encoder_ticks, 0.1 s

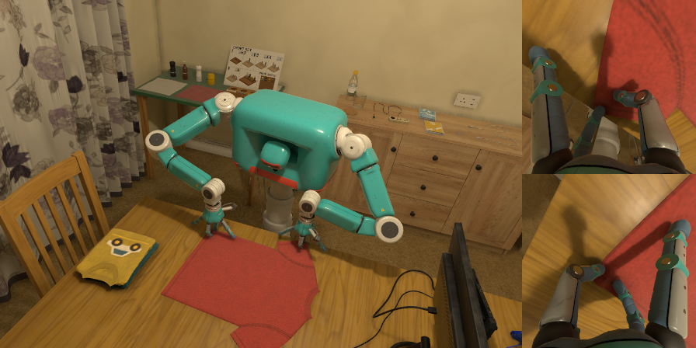R joints 62 42 -87 115 62 -76 83, 332 -145 13, 0 0 -100, 99 12 0, 21, tips 0 -17 123, 93 0 112, 0 18 123, -93 0 112. L joints 24 46 -66 140 -142 100 91, 199 196 14, 0 1 -100, 99 10 0, 22, tips 0 17 123, 92 0 112, 0 -18 123, -96 0 108. Torso joints 444. Base. Camera 1237 477 1056, -75 -35 -56, -47 88 7
2753,2522,1056,3355,2751,1188,2990,21,0,-17,123,93,0,112,0,18,123,-93,0,112,2316,2570,1296,3636,430,3190,3079,22,0,17,123,92,0,112,0,-18,123,-96,0,108,444,0,0,2048

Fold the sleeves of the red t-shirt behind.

2752,2520,1056,3349,2753,1190,2986,14,0,-12,123,97,0,108,0,14,123,-97,0,108,2318,2570,1298,3632,433,3188,3076,13,0,12,123,96,0,108,0,-13,123,-96,0,109,444,0,0,2048
